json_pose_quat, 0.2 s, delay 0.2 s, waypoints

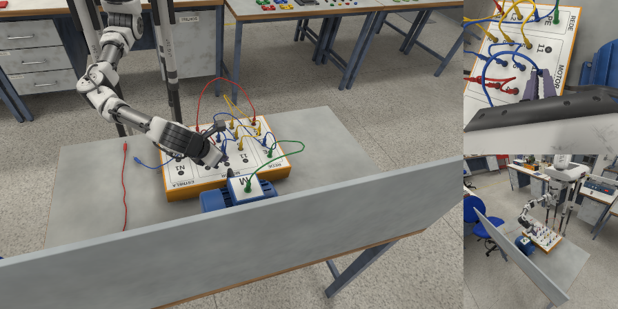R 824 220 114, -27 60 -75, 91 42 1, 11. Base. Camera 1361 56 746, -63 23 -74, 29 96 5
{"arm": {"position": [0.824, 0.220, 0.114], "rotation": [0.293, -0.505, -0.789, -0.193], "gripper": 0.011}, "base": [0.000, 0.000, 0.000]}

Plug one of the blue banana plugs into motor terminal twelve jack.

{"arm": {"position": [0.820, 0.227, 0.107], "rotation": [0.293, -0.506, -0.788, -0.192], "gripper": 0.000}}
